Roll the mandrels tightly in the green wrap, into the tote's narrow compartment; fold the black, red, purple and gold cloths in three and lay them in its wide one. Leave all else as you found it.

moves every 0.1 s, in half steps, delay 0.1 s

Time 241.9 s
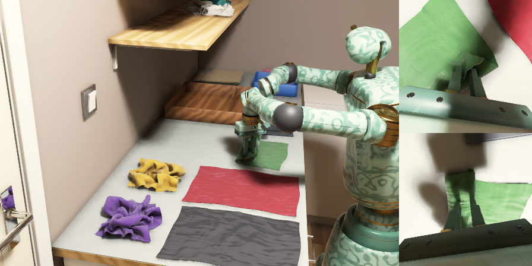C523 R566678658488599499599512505020e606626723 L555680625501600500406501467017e573616555

R494506497502472488500
R494506497502472490497
R494506499504474490500
R494506497504476490500
R496504497501486494500
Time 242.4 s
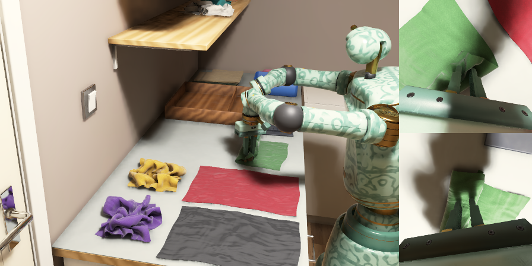C523 R564679658498600500595501530017e604627719 L555680625501600500406501467017e573616555

R500500498500496498500
R502498500 L502502500
hold
hold
R500500500
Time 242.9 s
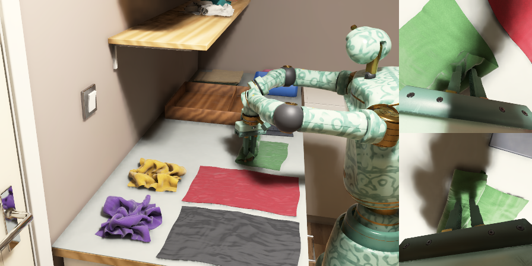C523 R564680657500600500594499534017e603628717 L555680625501600500406501467017e573616555

R500502500
hold
R502502500
R502504500
R500504500
R500502500
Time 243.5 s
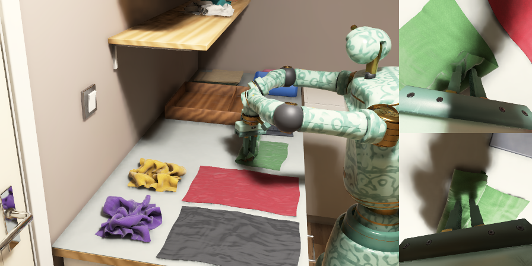C523 R564681657500600500594500534017e603628717 L555680625501600500406501467017e573616555

R500502500
R502504498 L502502498
R507504497 L507502497
R511502498 L511502498
R511502498 L511502498
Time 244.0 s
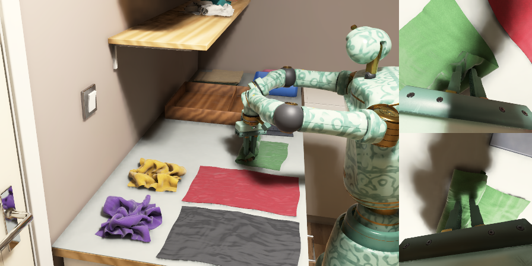C523 R564681657500600500594500534017e603629717 L555680625501600500406501467017e573616555

R511502498 L511502498
R511504498 L511502498
R511504498 L511502498
R511502498 L511502498
R511502498 L511502498
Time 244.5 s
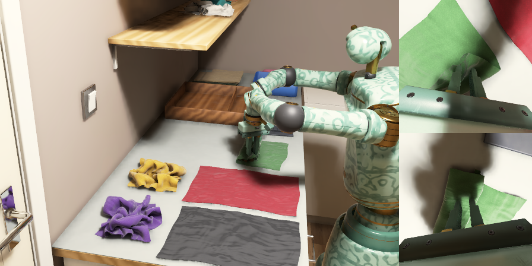C523 R567681657500600500594500534017e603628718 L558680624501600500406501467017e573615554

R511502498 L511502498
R511502498 L511502498
R511502498 L512502498
R509502497 L511502498
hold
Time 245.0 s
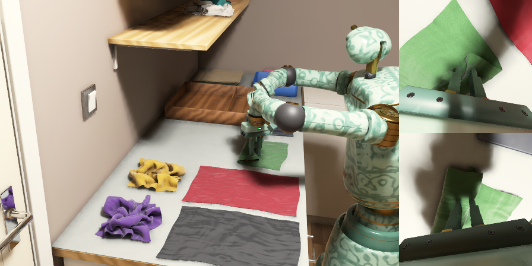C523 R569681656500600500594500534017e604628719 L561680624501600500406501467018e573615553

R502502500
hold
hold
R502502500 L504502501
R508502499 L508500499
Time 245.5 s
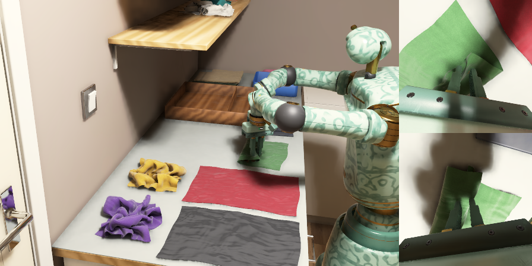C523 R570681656500600500594500534017e604628719 L561680624501600500406501467017e573615553

R512502498 L512500498
R513502496 L513502496
R513500496 L513502496
R512502498 L513500496
R512502498 L513502496
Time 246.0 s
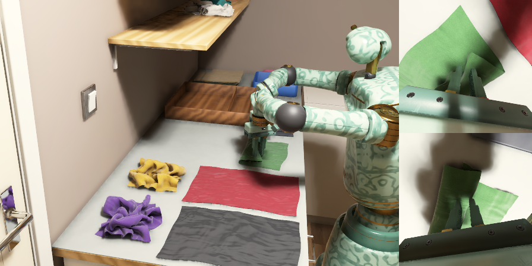C523 R573681655500600500594500534017e604627719 L564680623501600500406501467018e573614552

R513500496 L513502496
R515500496 L515502496
R513502496 L515502496
R513502496 L515502496
R513500496 L512502498
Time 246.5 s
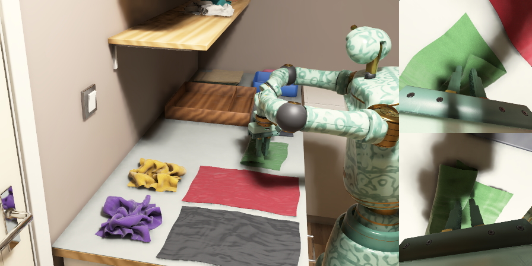C523 R576681654500600500594500534017e604627720 L567679622501600500406501467018e574613550

R512502498 L513502496
R512502498 L513502496
R512500498 L512502498
hold
R502502500500500500500
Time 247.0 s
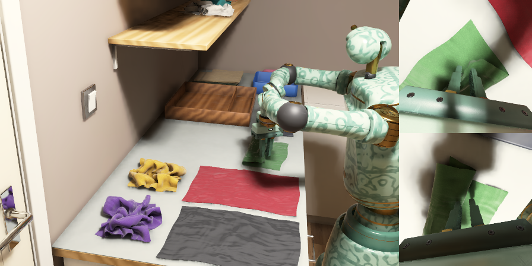C523 R579681653500600500594500534017e605626720 L570679621501600500406501467017e574613549

L500500500
hold
hold
R498500500
R494502501 L496502501
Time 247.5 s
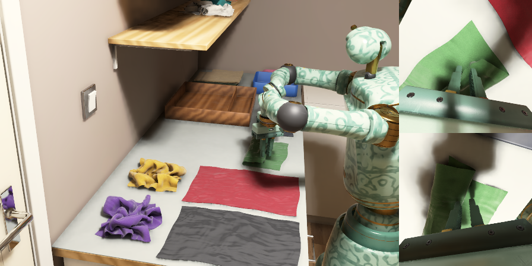C523 R579681653500600500594500534017e605626720 L570679621501600500406501467017e574613549

R491502503 L489502502
R489500504 L489502502
R489502504 L489502502
R489502504 L489502502
R489502502 L489502502
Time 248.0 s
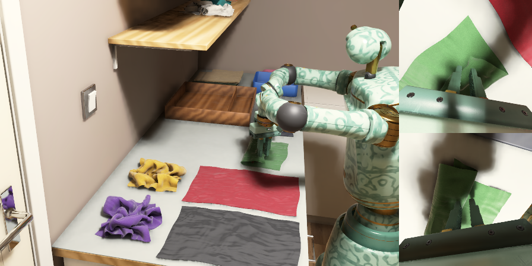C523 R577681654500600500594500534017e604627720 L568679622501600500406501467017e574613550

R489502502 L487502504
R489500504 L487502504
R489502504 L489502502
R489502502 L489502502
R489500502 L489502502
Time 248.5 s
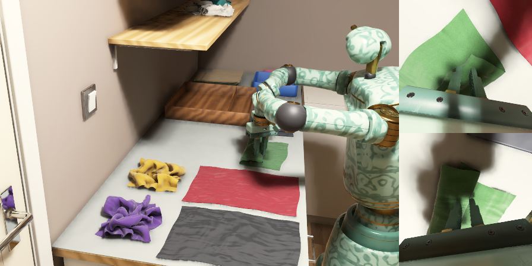C523 R573681655500600500594500534017e604627720 L565679623501600500406501467017e574614551

R489502502 L488502502
R488502502 L488500502
R489500502 L489502502
hold
hold
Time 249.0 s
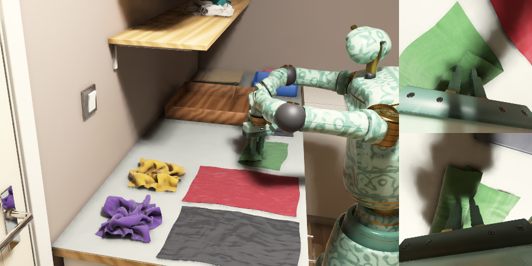C523 R571681656500600500594500534017e604627719 L562680623501600500406501467017e573614552

hold
hold
R500494500
R500490500500502502503
R502492500498512510500
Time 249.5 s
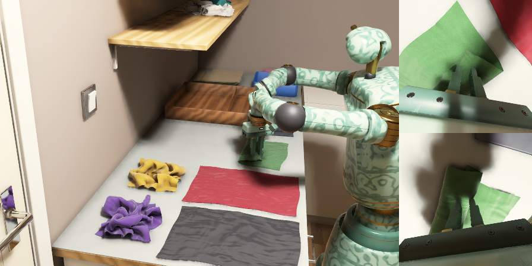C523 R571680656500600500594500534017e604627719 L562680623501600500406501467017e573614552

R504496501499524516503
R506498501499530520500
R504498501498530522503
R504498501498530522500
R504498501499532520500
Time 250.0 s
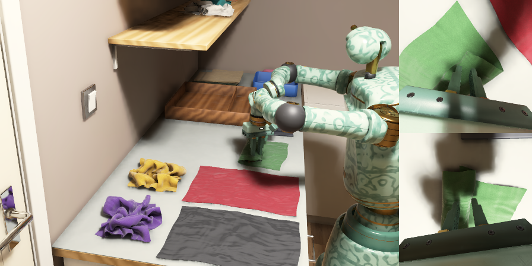C523 R571680656484599501598516512026e606625722 L562680624501600500406501467017e573614552

R504500501499532520500
R504500501496530522505
R506498501498530522500
R506498501499528520500
R502504500500518512500
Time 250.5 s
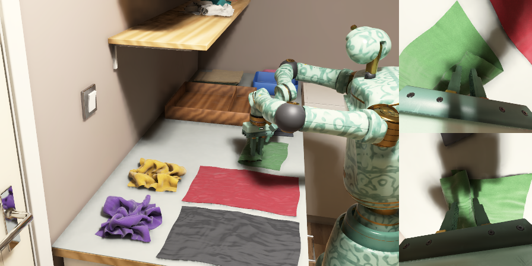C523 R573679656466594507592535483031e606622723 L562680624501600500406501467017e573614552

R500510500
R498512500
R498512500
R500512500
R500512500
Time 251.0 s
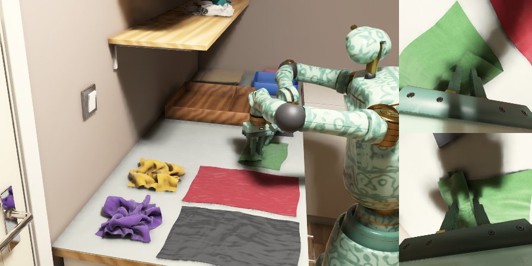C523 R572682656463593509590538479031e605622721 L562680623501600500406501467017e573614552

hold
hold
hold
hold
R500500500500500500496
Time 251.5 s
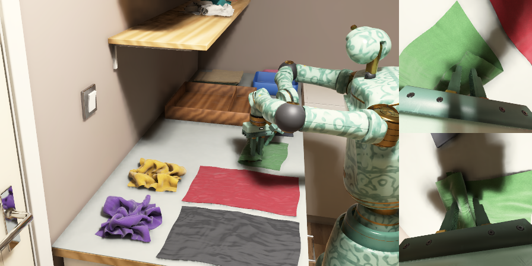C523 R572683656463593509590538479031e605623721 L562680623501600500406501467017e573614552

R498500502500500500492
R498502502
R498502500500500500497
R498500500
R498500500500500500495
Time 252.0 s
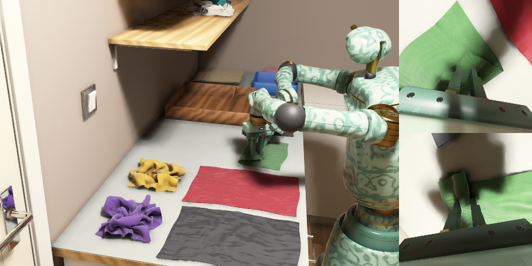C523 R571684657463593509590538478021e605624722 L562680623501600500406501467017e573614552

R498502502
hold
hold
R500502500500500498500
hold
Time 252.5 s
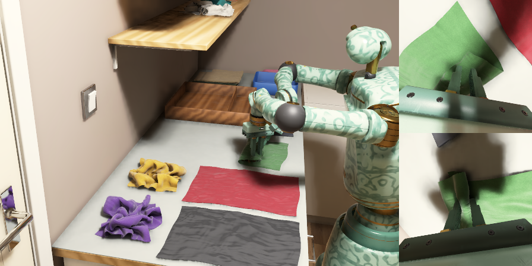C523 R571684657463593509590538478020e605624722 L562680623501600500406501467017e573614552

hold
hold
L500500500
hold
hold
L500498500
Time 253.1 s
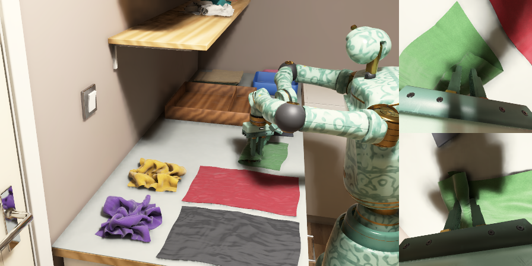C523 R571684657464593509590537478020e605624722 L562680623501600500406501467017e573614552

hold
L496500501
L493500503
L493500503
L494502501
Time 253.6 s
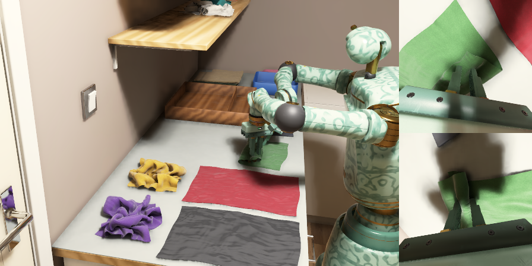C523 R571684657464593509590537478020e605624722 L561680624501600500406501467017e573615553

L494502501
L494500501
L493500503
L493500503
L492500501
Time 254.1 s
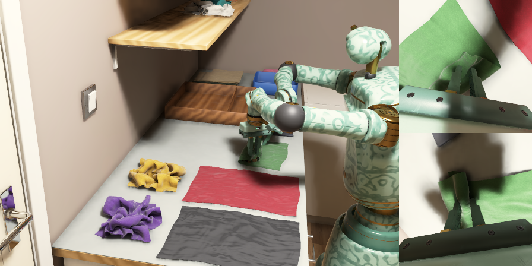C523 R571684657464593509590537478020e605624722 L559680624501600500406501467017e573615553

L494500501
hold
hold
hold
L502500498
L506502499
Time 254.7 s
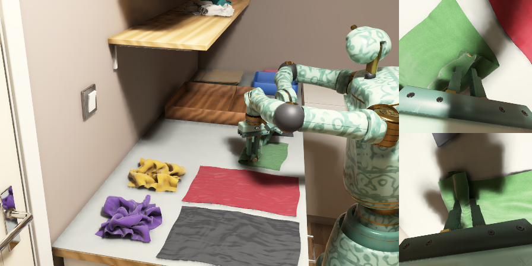C523 R571684657464593509590537478020e605624722 L558680625501600500406501467017e573615554

L509500497
L511500498
L509500497
L509500497
L511500498
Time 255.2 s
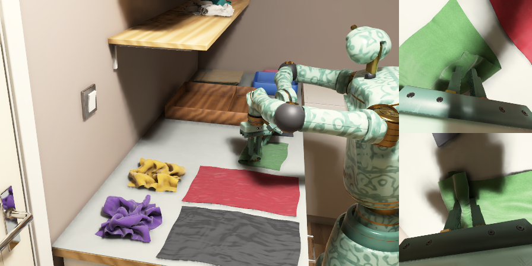C523 R571684657464593509590537478020e605624722 L560680624501600500406501467017e573615553

L511500498
L509502497
L509500497
L509500497
hold
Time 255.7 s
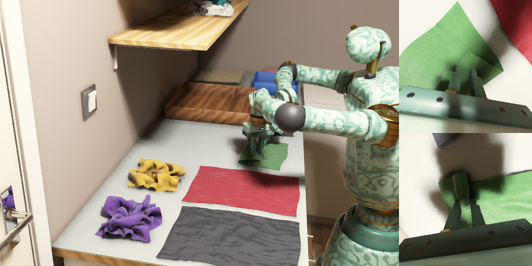C523 R571684657464593509590537478020e605624722 L562680623501600500406501467017e573614552

hold
hold
L500492500
L502488500500502500506
L503488505499512506500
L507494509498524512508
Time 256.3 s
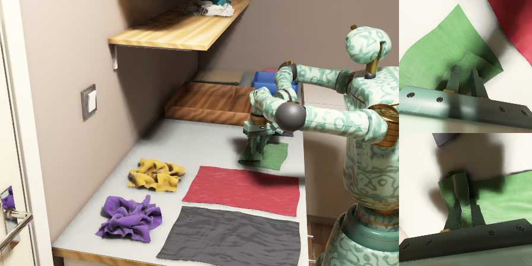C523 R571684657464593509590537478020e605624722 L563678623501600500405501469023e573613552

L506496511500530514500
L507496509500532512506
L507496507500532512500
L509498510500530514506
L507496509500530514500
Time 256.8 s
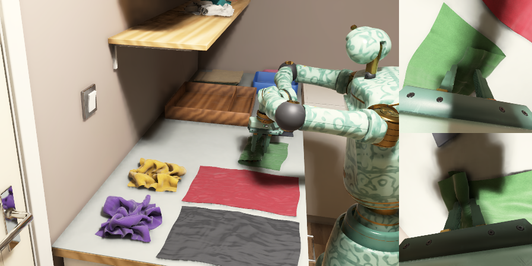C523 R571684657464593509590537478020e605624722 L564677626488599501401488496042e573614553

L507496509500530514506
L507496509500530514500
L507496509500530514500
L505498507499518508500
L502500502500506502500
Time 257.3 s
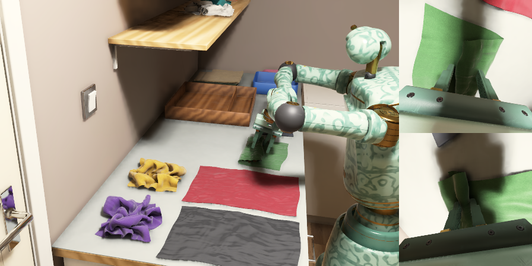C523 R571684657464593509590537478020e605624722 L566676628477597505405476522048e573615553

hold
hold
L502502498501500504500
R500500500498500500500 L502508498503500509500
R500498500 L502510498503500509500
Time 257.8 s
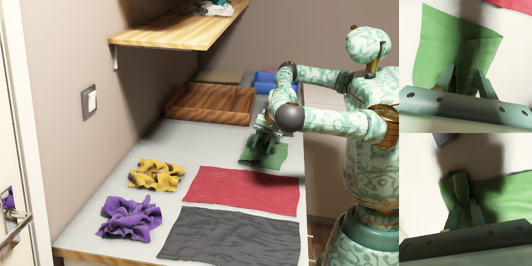C523 R571684657464593509590537478020e605624722 L566677628474596506406474523048e573615553

L502510500503500509500
R500498500 L504512501503500509500
R500496500 L504512499503500509500
L504510499503500509500
R502496500498500502500 L502508500503500509497
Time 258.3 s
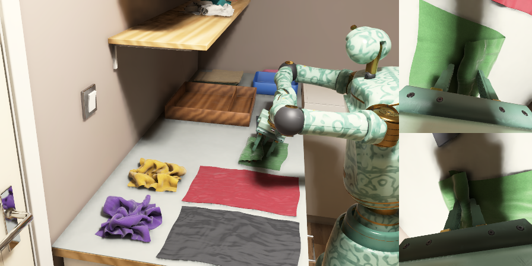C523 R571683657464593508590537478020e606624722 L566680628467594508409466522048e573617552

L500506500
L498502500500500502496
L496502499
L496502499500500500497
L498500500
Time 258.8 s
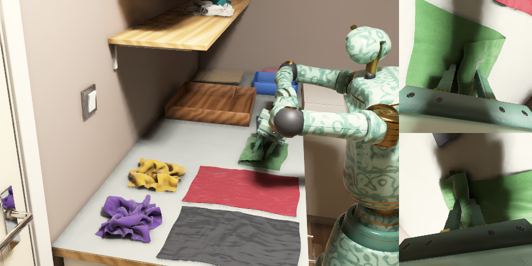C523 R571683657463593507590537478020e606624723 L565681628464593509410463522038e573618552

R500498500500500500500 L498500500500500500496
L498502502
L498502502500500500497
L498502500
L496502499500500500496
